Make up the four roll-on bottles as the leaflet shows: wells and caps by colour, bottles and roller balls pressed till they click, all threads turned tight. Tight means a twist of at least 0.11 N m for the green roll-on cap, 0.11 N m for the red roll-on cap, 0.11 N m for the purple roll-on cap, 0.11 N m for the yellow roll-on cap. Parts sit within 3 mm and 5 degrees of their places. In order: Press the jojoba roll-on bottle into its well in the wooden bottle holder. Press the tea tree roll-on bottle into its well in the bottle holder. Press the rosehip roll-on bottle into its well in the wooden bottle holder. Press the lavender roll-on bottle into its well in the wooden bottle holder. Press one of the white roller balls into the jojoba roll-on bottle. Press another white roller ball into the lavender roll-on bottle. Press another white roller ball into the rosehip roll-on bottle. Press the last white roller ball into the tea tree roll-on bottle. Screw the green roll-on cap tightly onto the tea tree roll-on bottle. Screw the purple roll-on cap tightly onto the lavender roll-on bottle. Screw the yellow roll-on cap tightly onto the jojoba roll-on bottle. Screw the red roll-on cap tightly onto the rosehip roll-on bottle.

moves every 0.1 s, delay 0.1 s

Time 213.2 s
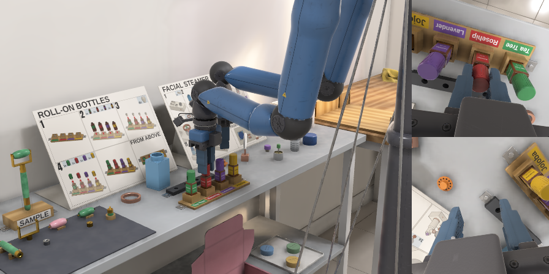C517 R507641675500600500522500403052e585589658 L494646631500600500438500421023e546590570

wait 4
L500500500500500500510
hold
hold
hold
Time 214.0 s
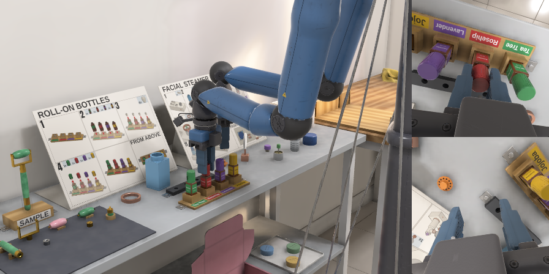C517 R507641675500600500522500403052e585589658 L494646631500600500438500421033e546590570

L500499500500494500500
L500499500500474500500
L500499501500455500500
L500499501500446500500
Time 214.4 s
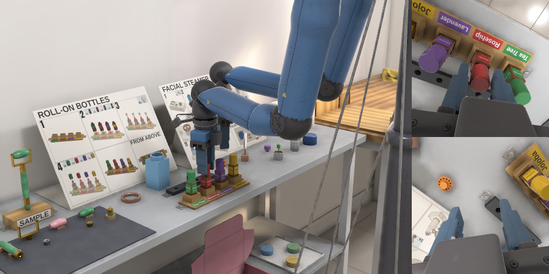C517 R507641675500600500522500403052e585589658 L494646631500600500471500404033e546590570

L500499500500445500500
L500500499500445500500
L500500500500444500500
L500500500500444500500
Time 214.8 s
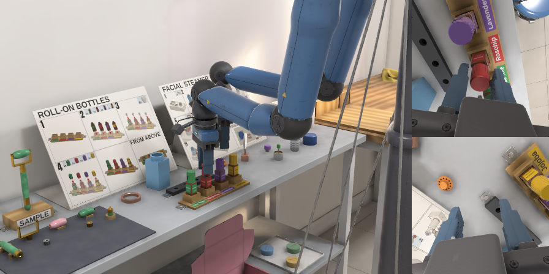C517 R507641675500600500522500403052e585589658 L494646631500600500551500414033e546590570

L500500500500445500500
L500500500500445500500
L500499500500445500500
L500499500500445500500
